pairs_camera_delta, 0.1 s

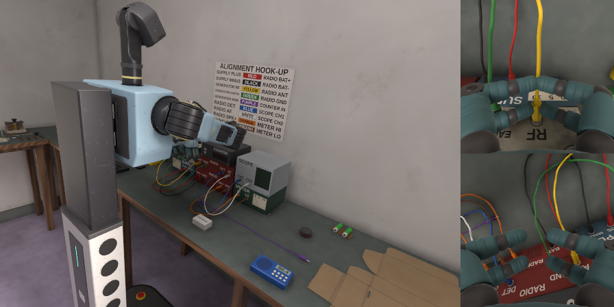R -202 40 1234, -10 94 32, -44 -33 84, 19, tips 19 -18 109, 19 18 109, -19 17 109, -19 -18 109. L -327 26 1427, -7 93 36, -77 -28 58, 0, tips 19 5 107, 19 -6 107, -19 -11 108, -19 10 108. Base. Camera 1403, 10 -94 -32

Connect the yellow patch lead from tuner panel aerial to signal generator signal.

R: position x=+0 y=+0 z=+1 rotation rx=-0.1 ry=+0.0 rz=+0.1 thumb thumb_x=+0 thumb_y=-1 thumb_z=+0 index index_x=+0 index_y=+0 index_z=+0 middle middle_x=+0 middle_y=+0 middle_z=+0 ring ring_x=+0 ring_y=+0 ring_z=+0 | L: position x=+7 y=-3 z=+8 rotation rx=+0.2 ry=+0.0 rz=-0.1 thumb thumb_x=+0 thumb_y=-10 thumb_z=-8 index index_x=+0 index_y=+14 index_z=-12 middle middle_x=+0 middle_y=+15 middle_z=-12 ring ring_x=+0 ring_y=-15 ring_z=-12 | base forward=+0 left=+0 turn_left=+0.0
